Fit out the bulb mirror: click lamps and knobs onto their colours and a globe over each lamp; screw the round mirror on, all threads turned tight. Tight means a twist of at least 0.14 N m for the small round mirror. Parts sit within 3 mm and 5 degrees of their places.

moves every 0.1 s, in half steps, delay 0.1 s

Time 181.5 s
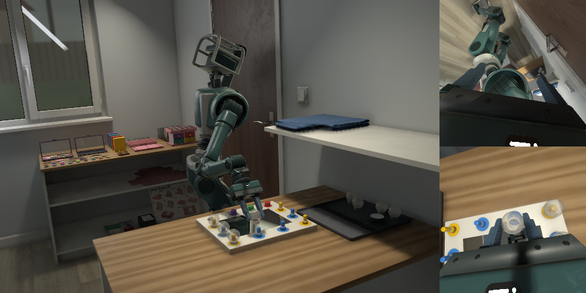C512 R527634565529577443411500455042e480612661 L499552851522582447589461477110e526485820

R503536490
R500530500
R500520502
R500516502
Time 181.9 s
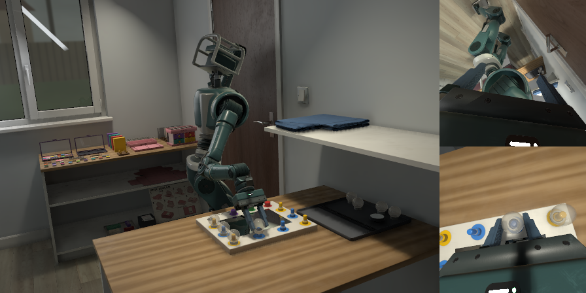C512 R529640561529577442410500455042e483612660 L499552851522581447589461477110e526485820

R500518502
R500516502
hold
hold
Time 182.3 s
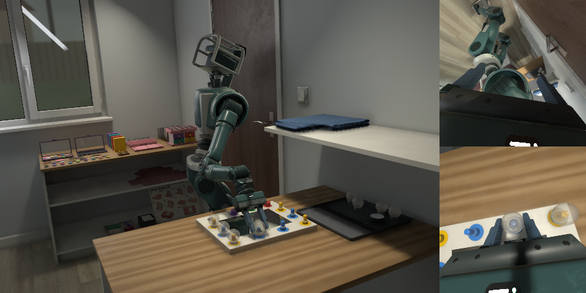C512 R530642561528576441410499455042e484612660 L499552851522581446589461477110e526485820

R502504500502500498500
R500506502
R496518501504500501500
R494532503508502503500
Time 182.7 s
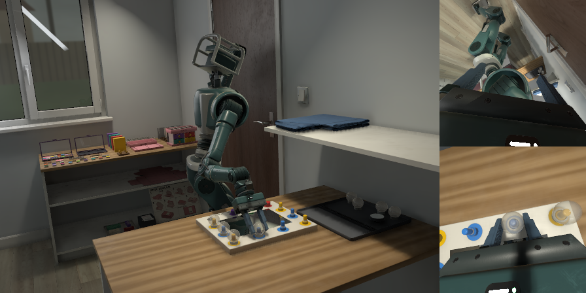C512 R529643561529576442410500456042e484613661 L499552851522581446589461477110e526485820

R489544505511502506500
R487554506513502506500
R489556507
R489552509
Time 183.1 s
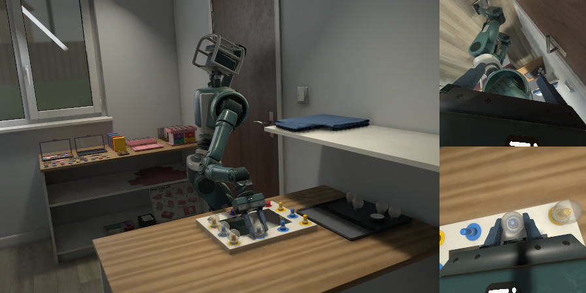C512 R529644561528577443410500456042e484612660 L499553852522581446589460477110e526485821

hold
hold
hold
R491532505508500503500
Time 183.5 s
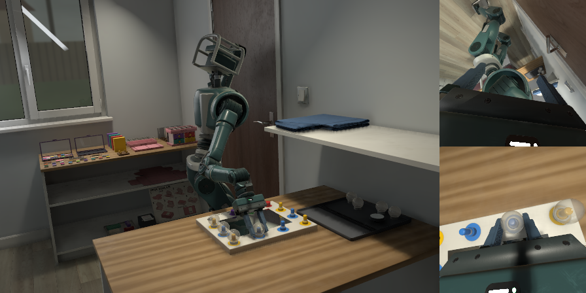C512 R529645561528577443410500456041e484612660 L499553852522581446589460477110e526485821

R496516501504500503500e504504503
R500506500502500502500e504504503
R500498500500500500500e502502500
R500496500
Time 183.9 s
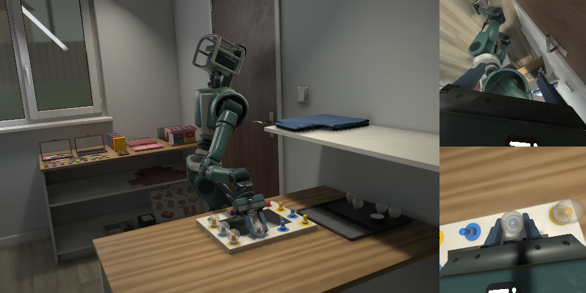C512 R529645561528577443410500456041e484613660 L499552851522581447589461477110e526485820

hold
hold
R502494498500500500513
hold
R500496500
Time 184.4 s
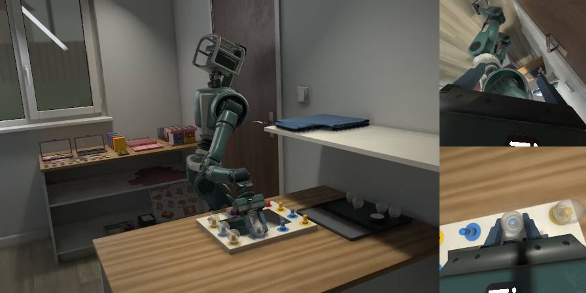C512 R529645561528577443410500456044e484613660 L499552851522582447589461477110e526485820

hold
R498500500
R500482500
R504458503500498500500
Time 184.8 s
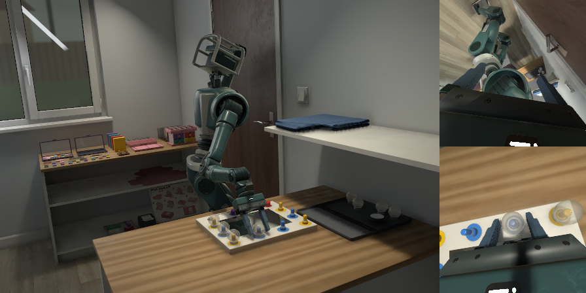C512 R529644561528577443410500456054e484613660 L499552851522582447589461477110e526485820

R517434510500494500500
R533426521500488500500
R563450539500474500500
R589482555500464500500
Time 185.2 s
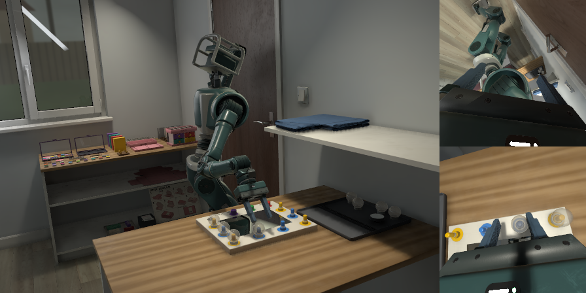C512 R533631563531577444413500451054e483610658 L499552851522582447589461477110e526485820

R601502561500462500500e518508501
R602508563500460500500e522510499
R602510565500460500500
R602510565500460498500
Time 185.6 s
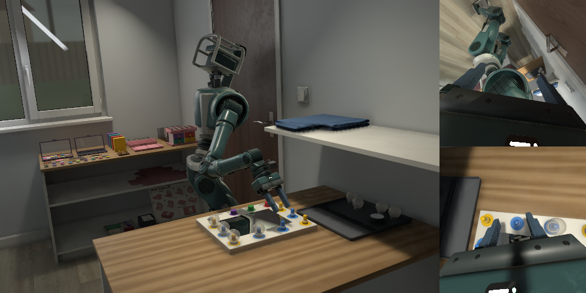C512 R554629576545577455430500429054e485611657 L499552851522582447589461477110e526485820

R600510565502460498500
R598510564500460500500
R600510565500460500500e541498484
R598510564500460500500e547498482
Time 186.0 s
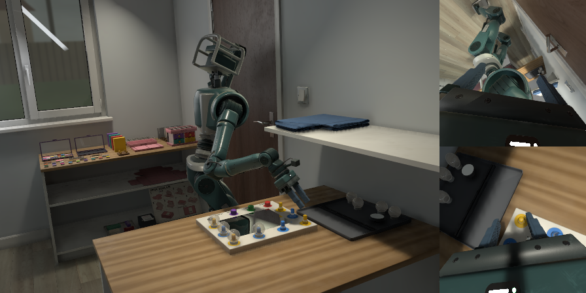C512 R577632591557577471455500411054e491610654 L499552851522582447589461477110e526485820

R598510566500460500500
R598510566502460498500
R596510566502460498500
R596510566500460500500
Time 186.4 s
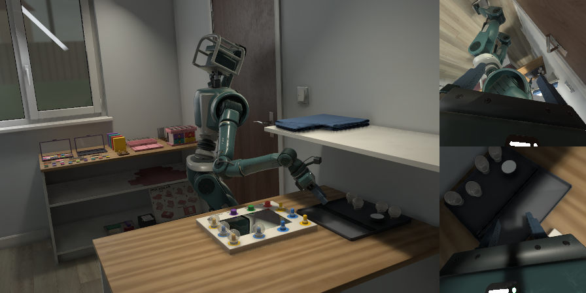C512 R599634606563577490484500401054e502609650 L499552851522581447589461477110e526485820

R590508561500462500500e570486488
R583508556500466500500e572490494
R561514541500476500500
R535518523500486498500
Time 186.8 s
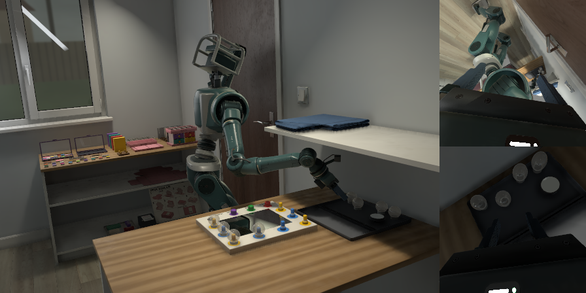C512 R619636620563577509514500401054e517606647 L499552851522582447589461477110e526485820

R517512510
hold
R500502500
hold
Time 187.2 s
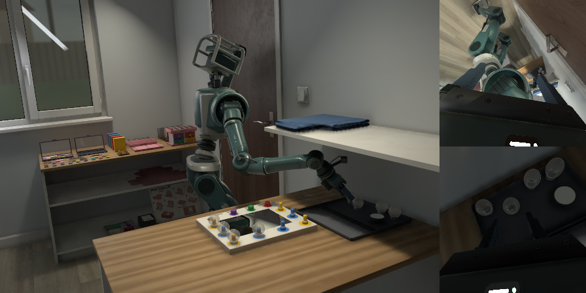C512 R624638623564576513520500402054e521606647 L499552851522582447589461477110e526486820

hold
hold
R514512504
R531524506500500502500
R541530508
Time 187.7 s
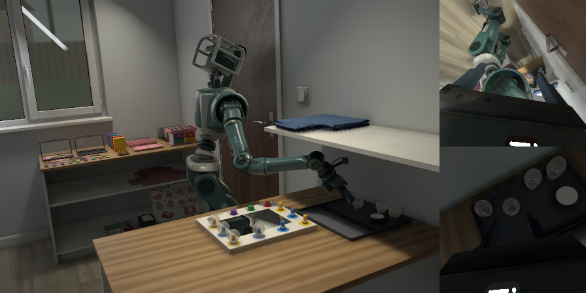C512 R626640624563576513520500402054e522606647 L499552851522582447589461477110e526486820

R541532508
R535530509
R527522506
R516512502
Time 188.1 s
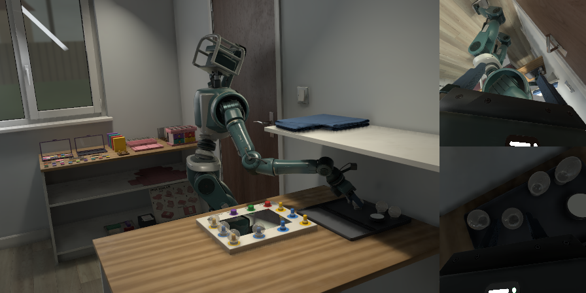C512 R635647625563577513520500402054e531606650 L499552851522582447589461477110e526486820

R506506501
hold
hold
R500500500500500500476
hold
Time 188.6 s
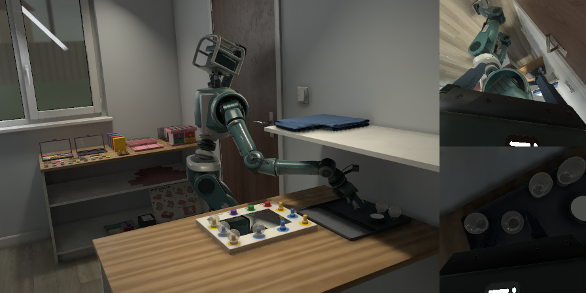C512 R636648626563577513520500402054e534606651 L499552851522582447589461477110e526486820

hold
hold
hold
hold
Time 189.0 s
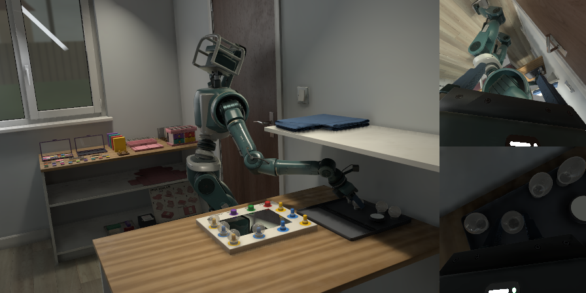C512 R636648626563577513520500402043e534606651 L499552851522582447589461477110e526486820

R494480499
R481462493500498500500
R448460483500496500500e454496481
R417466472500492500500e430500480
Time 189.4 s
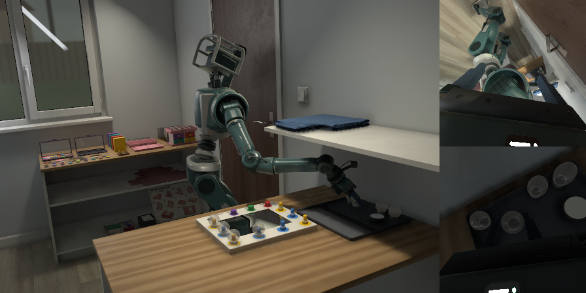C512 R633643624563577513521500402043e531605649 L499552851522582447589461477110e526486820

R400468466502490500500e420498481
R396468465502490500500e421496487
R394470467500490500500e424496493
R393472469500490500500e428496498
